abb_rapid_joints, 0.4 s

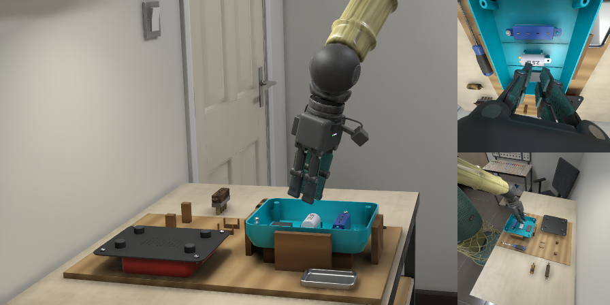R joints 152 4 42 119 -52 -46 95, 602 44 988, 25 -10 -96, 35 94 -1, 18. Torso joints 526. Base. Camera 394 1362 1339, 25 -95 -20, -97 -25 -4
MoveAbsJ [152.1,4.4,41.6,119.0,-52.1,-45.7,94.8], vmax, fine, tool0;
g_MoveTo 18.1;
Set_torso [526.4];
Set_base [0.0,0.0,0.0];

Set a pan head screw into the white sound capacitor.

MoveAbsJ [139.7,14.7,50.9,114.1,-60.2,-48.3,51.7], vmax, fine, tool0;
Set_base [-0.1,0.1,0.0];
